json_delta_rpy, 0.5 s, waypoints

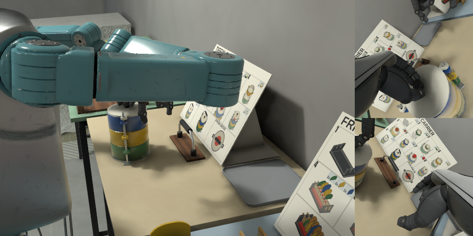R 425 -67 203, 0 0 -100, 100 1 0, 44, tips 15 6 124, 15 87 125, 6 44 74. L 461 136 177, 0 -2 -100, -66 75 -2, 20, tips 15 -28 124, 22 -64 125, 4 -62 125. Base. Camera -181 -893 614, 58 72 -38, 77 -64 -4

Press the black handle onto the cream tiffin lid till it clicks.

{"right": {"position": {"x": 0.0, "y": -0.1, "z": 0.1}, "thumb": {"thumb_x": -0.1, "thumb_y": -0.7, "thumb_z": 0.0}, "index": {"index_x": 0.0, "index_y": 0.1, "index_z": 0.0}, "middle": {"middle_x": 0.0, "middle_y": 0.0, "middle_z": 0.1}}, "left": {"position": {"x": 55.9, "y": -33.6, "z": 20.6}, "rotation": {"roll": -1.9, "pitch": -2.7, "yaw": 9.5}, "grip": 0.34, "thumb": {"thumb_x": 0.0, "thumb_y": 5.5, "thumb_z": 0.0}, "index": {"index_x": -1.1, "index_y": -6.6, "index_z": 0.0}, "middle": {"middle_x": 0.0, "middle_y": -8.0, "middle_z": 0.0}}}
